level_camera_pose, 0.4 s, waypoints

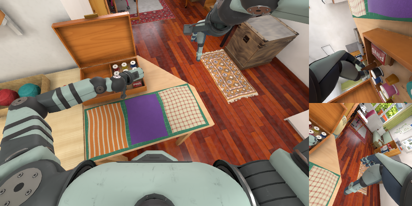R 145 296 371, 0 100 0, 0 0 100, 81, tips 13 -10 103, 18 89 104, 3 90 105, -11 90 102. L -100 539 474, -22 59 78, -96 2 -28, 4, tips 14 -26 104, 13 -48 105, 5 -38 53, -9 -37 47. Base. Head 0 62. Camera 1363, 0 89 47, 100 0 0
R536574343500600500500500600081t500500500i500500500m500500500r500500500 L475635368478559578404502472004t500500500i500500500m500500500r500500500 B500500500 E500500

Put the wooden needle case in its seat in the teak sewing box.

L475636368478559578404502472000t500492498i501507498m500500501r500501500
